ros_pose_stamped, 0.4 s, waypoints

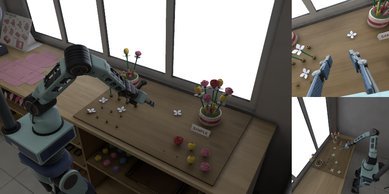R 505 -257 194, 67 -2 -74, -3 -100 0, 55. Base. Camera -507 -971 1152, 65 47 -60, 56 -83 -3
pose: {position: {x: 0.5049, y: -0.2570, z: 0.1937}, orientation: {x: 0.933, y: -0.013, z: 0.359, w: 0.005}}
gripper: {position: 0.0546}
base: {forward: 0.0000, left: 0.0000, turn_left: 0.000}

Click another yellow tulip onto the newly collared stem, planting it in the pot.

pose: {position: {x: 0.4370, y: -0.3893, z: 0.1737}, orientation: {x: 0.931, y: -0.113, z: 0.344, w: 0.040}}
base: {forward: -0.0002, left: -0.0002, turn_left: 0.000}
